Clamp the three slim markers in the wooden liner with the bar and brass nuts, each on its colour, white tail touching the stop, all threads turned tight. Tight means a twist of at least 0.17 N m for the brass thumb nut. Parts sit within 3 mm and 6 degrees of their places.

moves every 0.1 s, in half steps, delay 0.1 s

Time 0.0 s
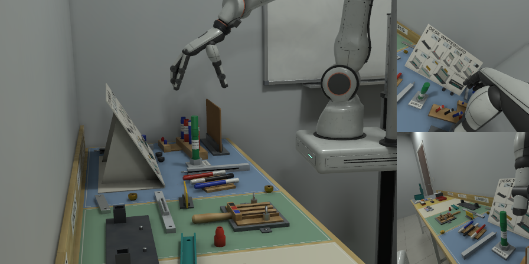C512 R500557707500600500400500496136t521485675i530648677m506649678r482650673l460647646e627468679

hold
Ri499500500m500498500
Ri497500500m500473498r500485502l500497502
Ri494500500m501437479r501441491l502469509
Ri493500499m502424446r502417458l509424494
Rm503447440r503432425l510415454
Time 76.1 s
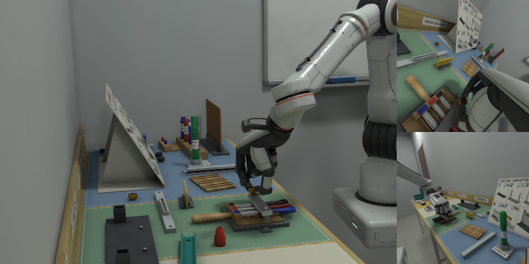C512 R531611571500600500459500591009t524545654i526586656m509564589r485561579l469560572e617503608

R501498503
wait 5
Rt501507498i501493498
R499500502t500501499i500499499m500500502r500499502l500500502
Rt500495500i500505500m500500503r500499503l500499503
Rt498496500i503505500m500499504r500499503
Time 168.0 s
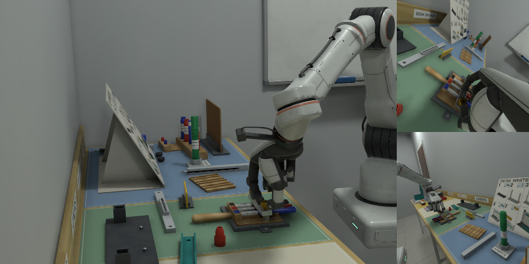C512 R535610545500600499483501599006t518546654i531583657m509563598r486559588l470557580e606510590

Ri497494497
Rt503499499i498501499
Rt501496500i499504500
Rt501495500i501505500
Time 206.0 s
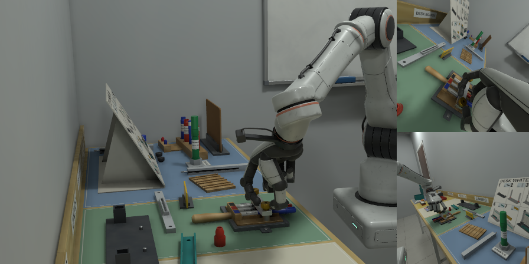C512 R535611545500600499483501599004t510547654i540582656m509563598r486559588l470557580e606511590

Rt506506498
Ri496495498
Rt507505498i495496497
Rt508505498i494496497
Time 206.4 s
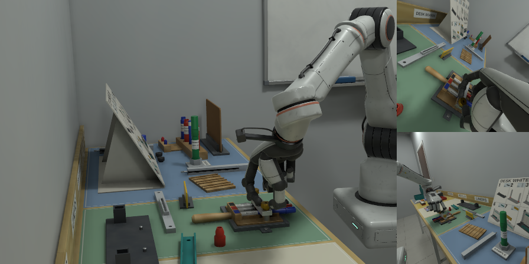C512 R535611545500600499483501599002t512548654i537580657m509563598r486559588l470557580e606511590

Rt509505498i494496497
Rt509505497i494495496
Rt509506496i495495496
Rt508506497i495494497
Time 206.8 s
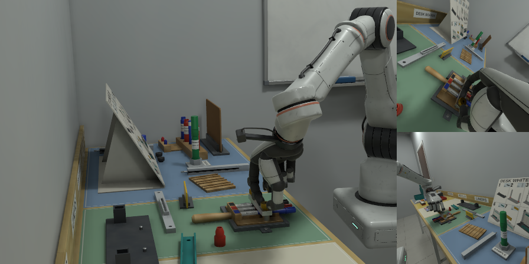C512 R535611545500600500483500599007t519545655i530584657m509563598r486559588l470557580e606511590

Rt507507497
Rt503499500i498501500
Rt501496500i500504500
Rt500495500i500505500
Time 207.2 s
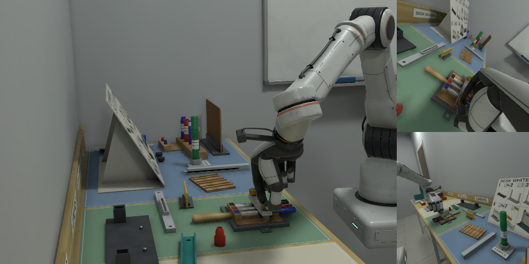C512 R535611545500600499483501599010t524544654i525586657m509563598r486559588l470557580e606511590

Rt496497500i503503500
Rt491500500i509500500
Rt487504500i513496500
Rt488506499i512494499
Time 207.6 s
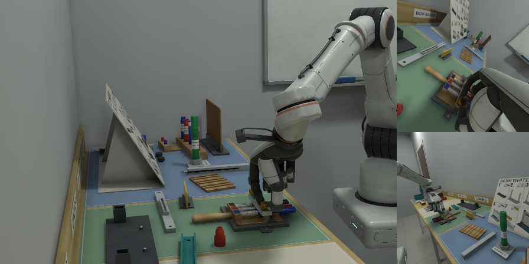C512 R535611545500600499484501599014t518541654i532589657m509563598r486559588l470557580e606511590

Rt494506499i506494499
Rt501508499i499493498
Rt505509499i495492498
Rt507507499i495493498
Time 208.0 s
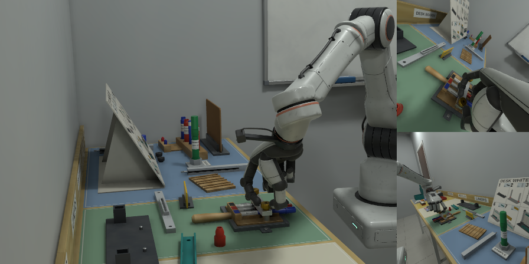C512 R535611545500600499484501599002t510549654i539581655m509563598r486559588l470557580e606511590

Ri496495498
Rt507504498i496495497
Rt507504498i495496497
Rt508504498i494496497
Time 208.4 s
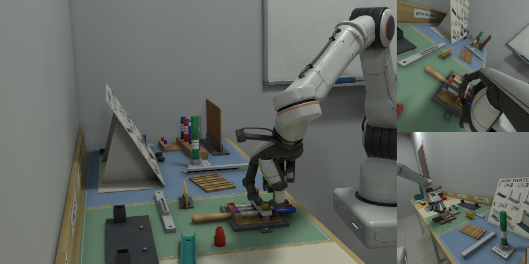C512 R535611545500600499483501599003t513548654i537581656m509563598r486559588l470557580e606511590

Rt509505498i494496497
Rt509505497i494495497
Rt509506497i495494497
Rt508507497i496494497
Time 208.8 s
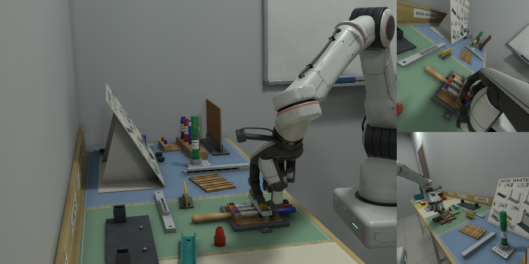C512 R535611545500600499484501599007t520545654i529584657m509563598r486559588l470557580e606511590

Rt504500500i498500500
Rt502497500i499503500
Rt501495500i500505500
Rt499496499i502504499
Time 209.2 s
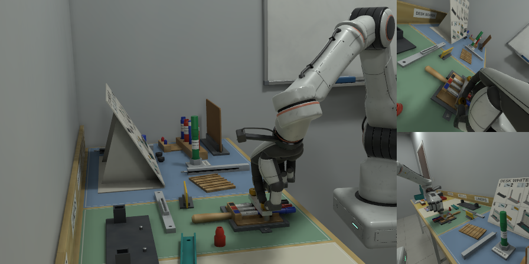C512 R535611545500600499483501599011t525543654i525587657m509563598r486559588l470557580e606510590

Rt493499500i507501500
Rt487503500i511497500
Rt486506500i512495500
Rt491506500i508494500
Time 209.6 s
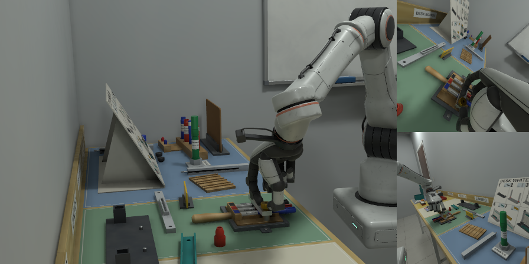C512 R535611545500600499484501599012t515542654i535588657m509563598r486559588l470557580e606511590

Rt499507500i502494499
Rt504508499i496492498
Rt506509498i495491497
Rt506506498i496494498
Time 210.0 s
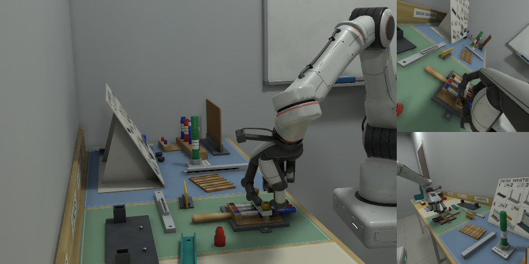C512 R535611545500600499484501599001t511549654i538580656m509563598r486559588l470557580e606511590

Rt506505498
Rt507504498i495496497
Rt508504498i494496497
Rt510504498i494496497
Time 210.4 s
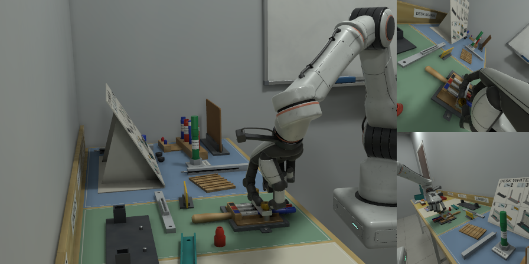C512 R535611545500600499483501599003t513548654i536582657m509563598r486559588l470557580e606511590

Rt510505497i495495497
Rt510506497i495495497
Rt508507497i495494497
Rt507507497
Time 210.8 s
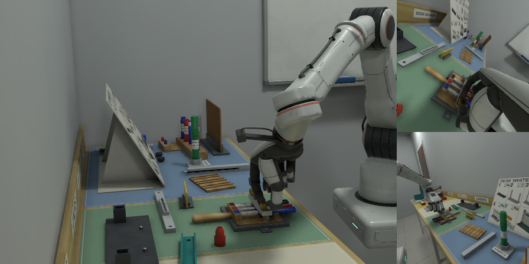C512 R535611545500600499483501599008t521545654i528585657m509563598r486559588l470557580e606511590

Rt502498499i498501499
Rt501495499i500504499
Ri501505499
Rt496498500i505503500
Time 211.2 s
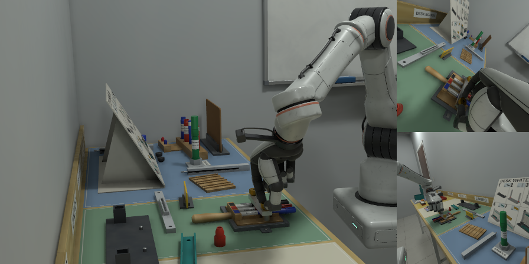C512 R535611545500600499483501599013t525541654i525588656m509563598r486559588l470557580e606511590

Rt490501500i510499500
Rt486504500i513495500
Rt488506500i510494500
Rt495507500i504494499
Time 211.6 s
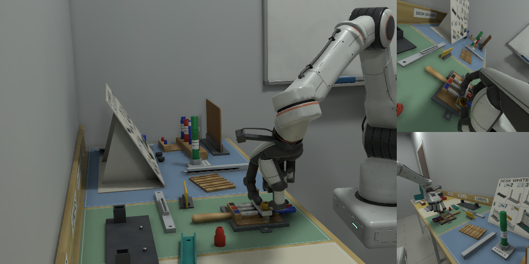C512 R535611545500600499483501599011t512543654i538586656m509563598r486559588l470557580e606511590

Rt502508499i498493498
Rt506509499i495491498
Rt507506499i495493498
Ri496495498
